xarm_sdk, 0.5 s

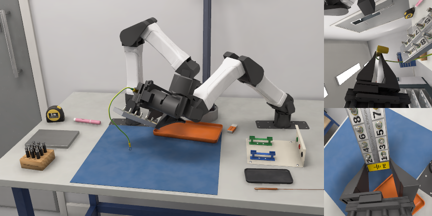R 229 -192 935, 47 -47 -75, -72 -69 -2, 60. L 301 -227 1087, -49 -86 14, 38 -36 -85, 10. Camera 1370 -10 1513, -90 -12 -41, -11 99 -4
right.set_servo_cartesian([228.7, -192.5, 935.4, -178.3, -41.5, -47.6])
right.set_gripper_position(678)
left.set_servo_cartesian([301.5, -227.4, 1087.0, -80.6, 30.4, 155.1])
left.set_gripper_position(117)

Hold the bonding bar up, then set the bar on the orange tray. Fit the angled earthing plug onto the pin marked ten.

right.set_servo_cartesian([228.6, -192.4, 935.7, -178.2, -41.5, -47.6])
right.set_gripper_position(560)
left.set_servo_cartesian([305.8, -241.8, 1066.7, -80.6, 30.4, 154.9])
left.set_gripper_position(62)
